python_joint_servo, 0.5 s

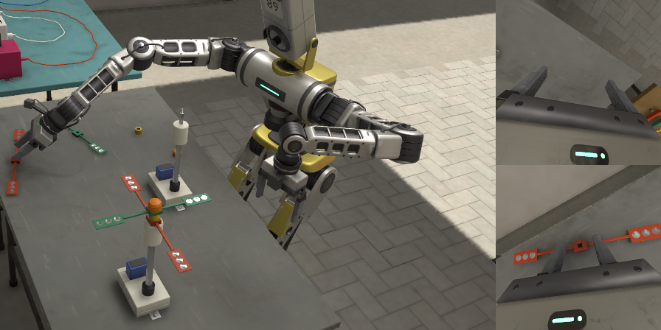R joints 92 35 -121 49 -115 43 71, 699 -438 41, 59 -41 -69, -56 -83 0, 52. L joints 134 62 -123 109 -70 90 -139, 400 300 182, 0 0 -100, 0 100 0, 110. Torso joints 328. Base. Camera 1427 948 1177, -65 -48 -59, -67 72 15
right.servo_j([1.610, 0.611, -2.117, 0.852, -2.000, 0.746, 1.246])
right.gripper.move(0.052)
left.servo_j([2.332, 1.074, -2.144, 1.895, -1.215, 1.576, -2.421])
left.gripper.move(0.110)
torso.move(0.328)
base.move(0.000, 0.000, 0.000)

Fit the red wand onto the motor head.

right.servo_j([1.562, 0.591, -2.116, 0.813, -2.016, 0.714, 1.269])
